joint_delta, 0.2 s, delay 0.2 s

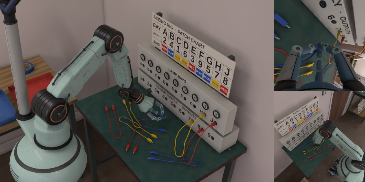R joints -11 50 114 59 -41 34, 553 -27 836, 57 -45 -69, -8 -86 50, 5, tips 0 -12 145, 3 2 143, -12 8 146. Torso joints 312. Base. Camera -317 -1074 2090, 44 64 -63, 82 -57 0

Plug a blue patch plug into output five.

R535508534215470627495t500513493i493495496m514487491
